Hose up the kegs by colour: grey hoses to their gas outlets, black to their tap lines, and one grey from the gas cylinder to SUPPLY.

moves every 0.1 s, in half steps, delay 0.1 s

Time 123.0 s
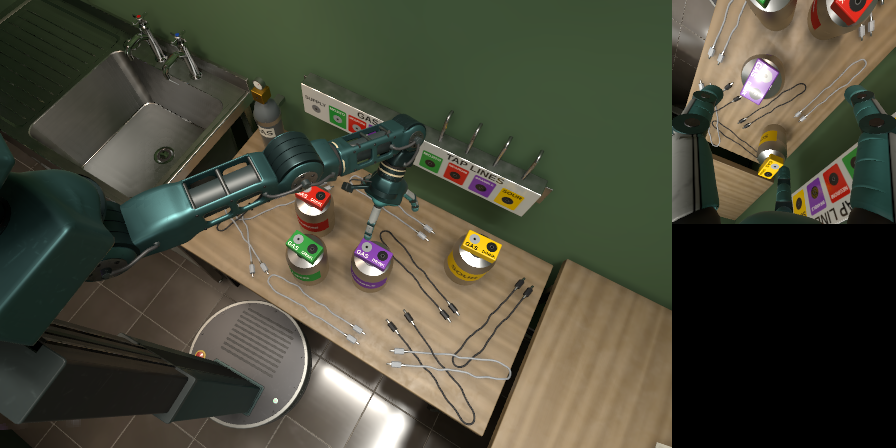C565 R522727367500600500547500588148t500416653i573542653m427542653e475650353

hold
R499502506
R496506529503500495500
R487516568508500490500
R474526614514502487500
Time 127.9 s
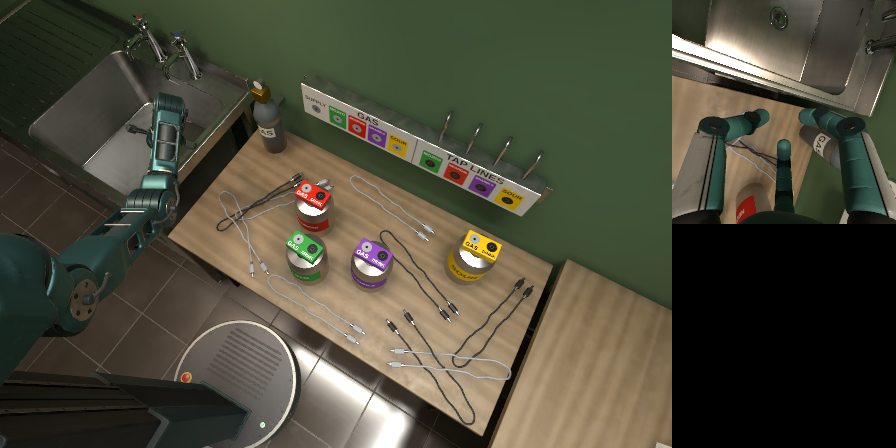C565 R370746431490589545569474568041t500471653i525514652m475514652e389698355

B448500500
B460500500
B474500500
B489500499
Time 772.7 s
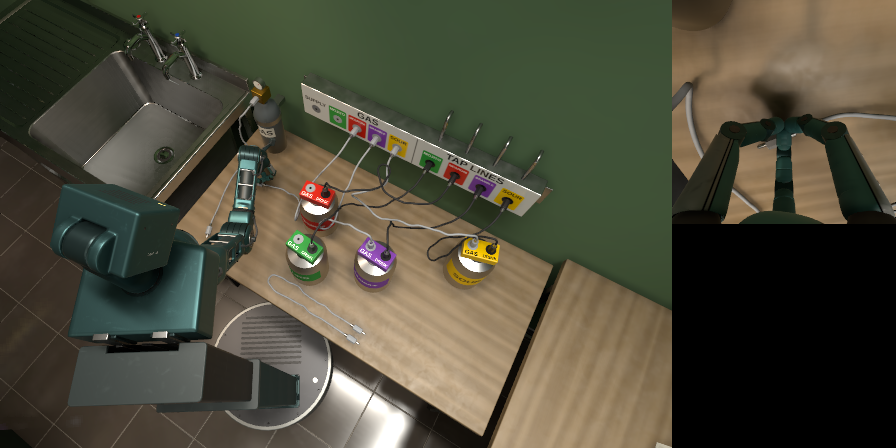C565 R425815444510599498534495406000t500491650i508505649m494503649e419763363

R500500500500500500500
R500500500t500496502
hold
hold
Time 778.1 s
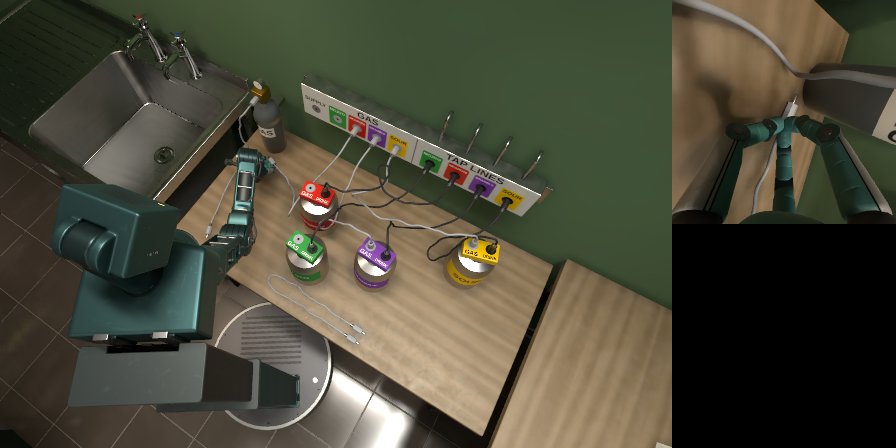C565 R426810455526574562569441542001t500491652i508504652m493504653e419764362

R494458479
R495476487t500493500
Rm497502500
hold
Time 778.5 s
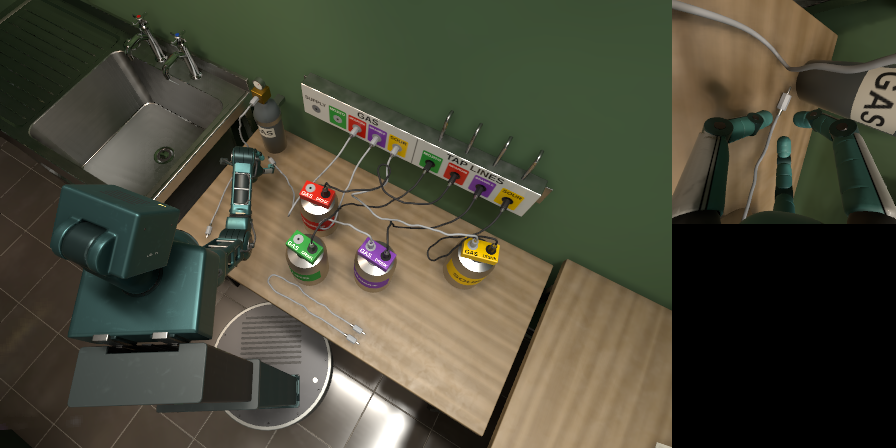C565 R425804451526574562569441542031t500475652i519511652m479512653e418766359

Rt500501500m501500500
R502498502
R502490500e500490500
R500474500t500501500e500476500
R500458500e500462500
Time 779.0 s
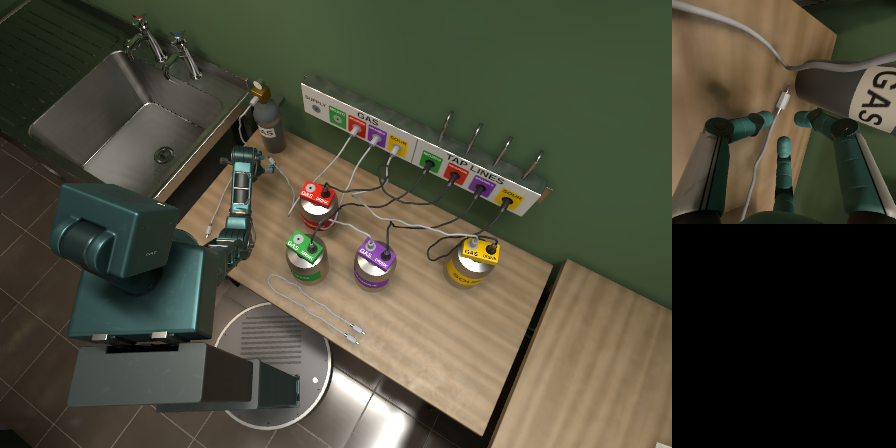C565 R425802451526574561569441542031t500476652i520511652m479512653e418766359

R500446500e500456502
R500448500m501500500e500456502
R500454500e500458500
R500460500e500458498
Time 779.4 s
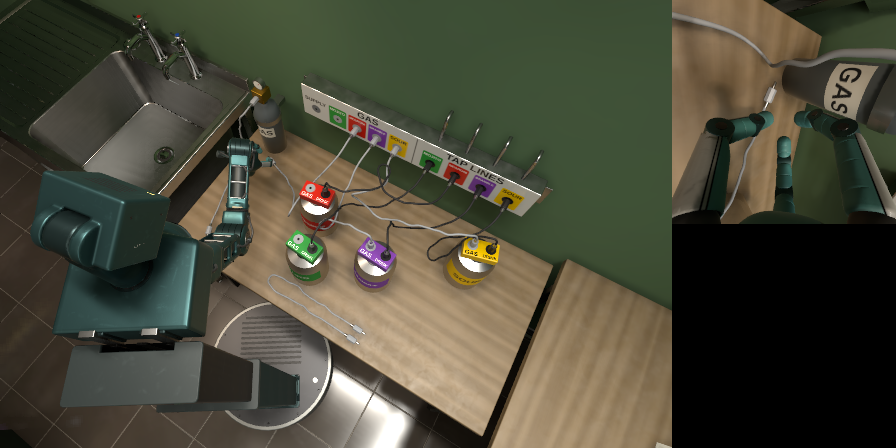C565 R425791451526574562569441542030t500477652i520511652m480512653e418755359

R500460500e500458498
R500464500e500458498
R500474500e499462496
hold
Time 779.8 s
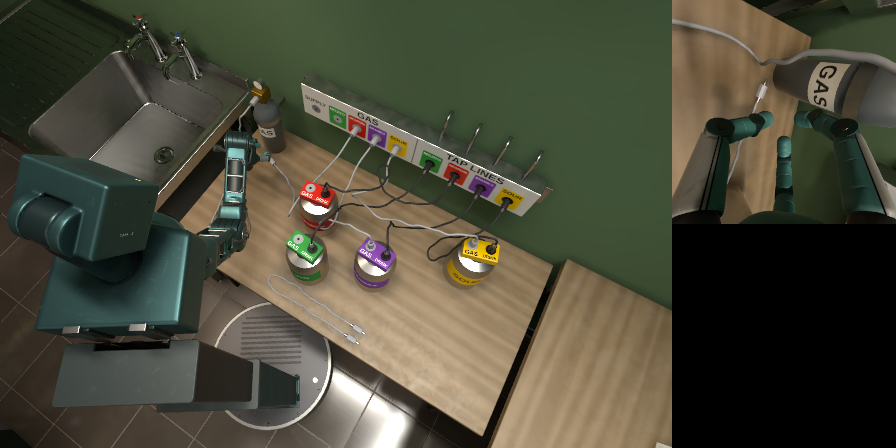C565 R425784451526574562569441542030t500477652i520511652m480512653e418749359

hold
hold
hold
hold
R496516489496488503500
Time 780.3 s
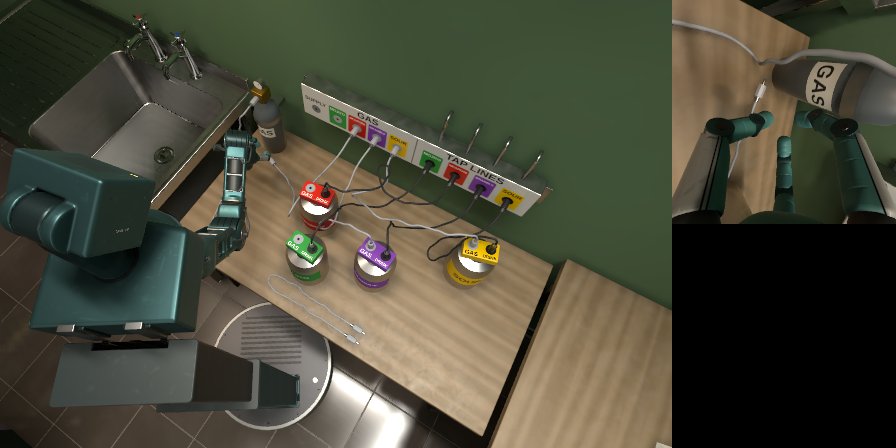C565 R425783451526574561569441542030t500477652i520511652m480512653e418746359

R491536477491474508500
R486558462487460515500
R482566453486452519500
R476566442487450525500
